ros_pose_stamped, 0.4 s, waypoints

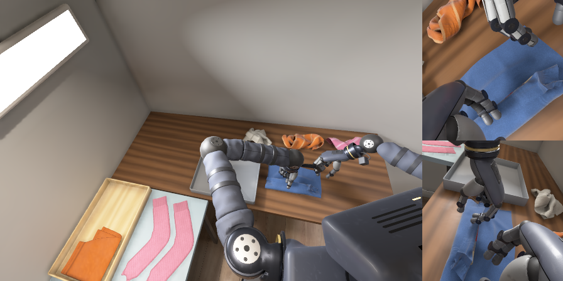R 496 -65 91, -36 11 -93, 29 96 0, 24, tips 15 28 124, 24 66 125, 7 67 125, -10 41 66, -21 39 59. L 446 74 54, -42 5 -90, -90 11 43, 23, tips 15 -28 124, 23 -66 125, 6 -66 125, -10 -41 66, -21 -40 59. Base. Camera -27 213 972, 58 24 -78, 21 -97 -14
right_pose: {position: {x: 0.4957, y: -0.0649, z: 0.0908}, orientation: {x: -0.142, y: -0.971, z: -0.028, w: 0.188}}
right_gripper: {position: 0.0238}
right_thumb: {thumb_x: 0.0146, thumb_y: 0.0276, thumb_z: 0.1243}
right_index: {index_x: 0.0235, index_y: 0.0662, index_z: 0.1253}
right_middle: {middle_x: 0.0065, middle_y: 0.0666, middle_z: 0.1254}
right_ring: {ring_x: -0.0100, ring_y: 0.0406, ring_z: 0.0658}
right_little: {little_x: -0.0215, little_y: 0.0395, little_z: 0.0592}
left_pose: {position: {x: 0.4462, y: 0.0742, z: 0.0542}, orientation: {x: 0.649, y: -0.729, z: -0.162, w: 0.146}}
left_gripper: {position: 0.0233}
left_thumb: {thumb_x: 0.0147, thumb_y: -0.0277, thumb_z: 0.1242}
left_index: {index_x: 0.0233, index_y: -0.0659, index_z: 0.1252}
left_middle: {middle_x: 0.0062, middle_y: -0.0662, middle_z: 0.1251}
left_ring: {ring_x: -0.0098, ring_y: -0.0406, ring_z: 0.0658}
left_little: {little_x: -0.0215, little_y: -0.0395, little_z: 0.0590}
base: {forward: 0.0000, left: 0.0000, turn_left: 0.000}

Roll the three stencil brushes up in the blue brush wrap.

right_pose: {position: {x: 0.4957, y: -0.0646, z: 0.0908}, orientation: {x: -0.143, y: -0.971, z: -0.029, w: 0.188}}
right_gripper: {position: 0.0236}
right_thumb: {thumb_x: 0.0148, thumb_y: 0.0283, thumb_z: 0.1243}
right_index: {index_x: 0.0235, index_y: 0.0663, index_z: 0.1253}
right_middle: {middle_x: 0.0065, middle_y: 0.0667, middle_z: 0.1254}
right_little: {little_x: -0.0213, little_y: 0.0392, little_z: 0.0593}
left_pose: {position: {x: 0.4453, y: 0.0738, z: 0.0512}, orientation: {x: 0.649, y: -0.729, z: -0.162, w: 0.147}}
left_gripper: {position: 0.0235}
left_thumb: {thumb_x: 0.0148, thumb_y: -0.0275, thumb_z: 0.1243}
left_index: {index_x: 0.0233, index_y: -0.0660, index_z: 0.1251}
left_middle: {middle_x: 0.0062, middle_y: -0.0657, middle_z: 0.1251}
left_ring: {ring_x: -0.0098, ring_y: -0.0407, ring_z: 0.0657}
left_little: {little_x: -0.0208, little_y: -0.0395, little_z: 0.0583}
